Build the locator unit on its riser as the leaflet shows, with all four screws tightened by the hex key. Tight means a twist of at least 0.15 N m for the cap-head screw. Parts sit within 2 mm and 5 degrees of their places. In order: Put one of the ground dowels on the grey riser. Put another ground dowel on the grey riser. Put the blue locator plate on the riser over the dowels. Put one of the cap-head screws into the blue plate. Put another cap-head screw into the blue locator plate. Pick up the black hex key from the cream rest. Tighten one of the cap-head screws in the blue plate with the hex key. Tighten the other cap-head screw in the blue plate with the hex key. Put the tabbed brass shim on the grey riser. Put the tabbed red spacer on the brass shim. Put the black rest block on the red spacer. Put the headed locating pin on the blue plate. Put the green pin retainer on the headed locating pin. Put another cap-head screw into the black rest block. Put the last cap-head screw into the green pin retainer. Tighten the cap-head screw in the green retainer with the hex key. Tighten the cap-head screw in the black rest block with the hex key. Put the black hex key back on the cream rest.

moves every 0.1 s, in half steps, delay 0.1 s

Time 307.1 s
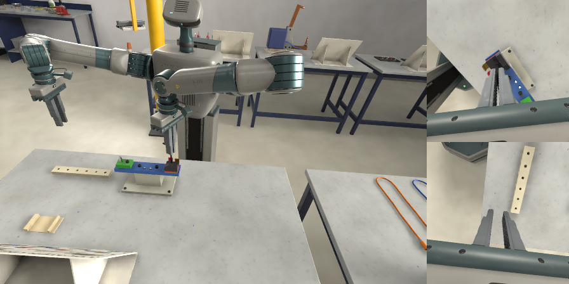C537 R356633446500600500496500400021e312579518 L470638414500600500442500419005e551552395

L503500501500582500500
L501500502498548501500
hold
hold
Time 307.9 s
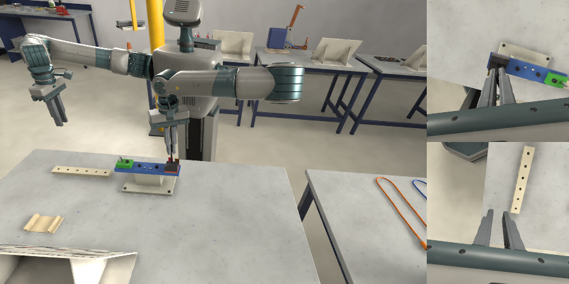C537 R356633446500600500496500400021e312579518 L470638414501600500408501462007e551556393

R571486447503560486500 L496478500501458506500
R588482436504582479500e517468425 L489454494500484515500
R596480430507600475500 L460432474500518535500
R597478432512608473500 L434428453495542559500e587542505
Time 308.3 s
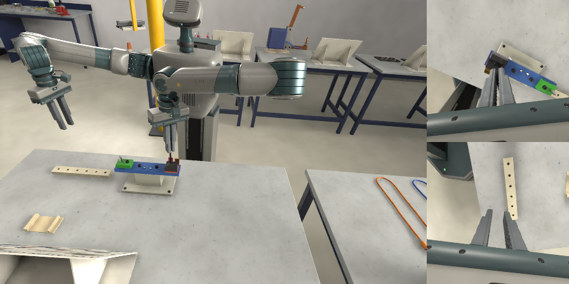C537 R367631438509600500462504408025e314575509 L469634413496600500416497446005e552554394

R594480435516612471500 L414438433489558575500e600580498
R589480435522614471500 L402450421480566585500e596604495
R585482439527614471500 L401460419475562583500
R581482441530612469500 L407468423472552576500
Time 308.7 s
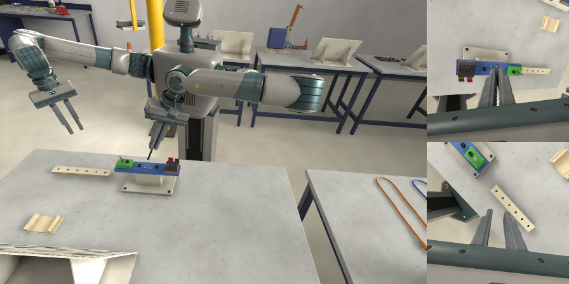C537 R382628427524597500416521450025e317571498 L455624402457590502412458477005e566563394

R580482443535610470500e520484452 L424474435475536559500
R578482444539610470500e522484451 L442482453481522541500
R578480444544608470500e525478452 L466488473490512522500
R578480444550604469500 L484494489
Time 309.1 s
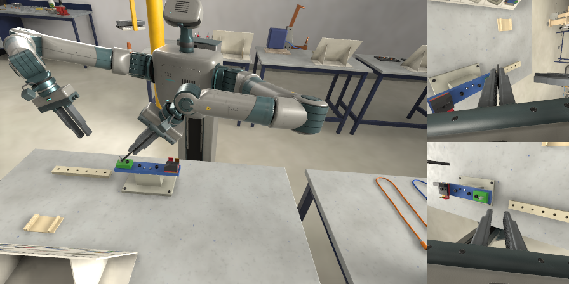C537 R395626417540591499410540515025e321568490 L442621391431572503428431501005e573579393

R581478441554602468500
R585478439558600468500 L501498502499500503500
R588478436561598469500 L501498502
R591478434565594469500
